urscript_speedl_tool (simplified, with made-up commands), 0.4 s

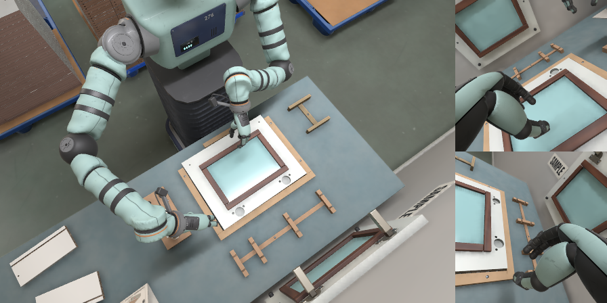R -72 844 97, 4 99 15, 99 -3 -10, 31, tips 12 18 104, 20 61 106, 5 61 106. L 30 874 359, -26 95 -18, -55 1 83, 19, tips 12 -17 105, 13 -61 105, 6 -37 62. Base. Camera 1027, 0 94 34, 100 0 0

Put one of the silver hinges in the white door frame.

right: speedl(in_tool([0.013, -0.094, 0.104, -0.33, 0.55, 0.75]), a=5)
right: rq_move(157)
right: set_thumb([0.000, 0.000, 0.000])
right: set_index([0.000, 0.000, 0.000])
right: set_middle([0.000, 0.000, 0.000])
left: speedl(in_tool([0.000, 0.000, 0.000, 0.00, 0.00, 0.00]), a=5)
left: rq_move(194)
left: set_thumb([0.000, 0.000, 0.000])
left: set_index([0.000, 0.000, 0.000])
left: set_middle([0.000, 0.000, 0.000])
set_base([0.000, 0.000, 0.000])
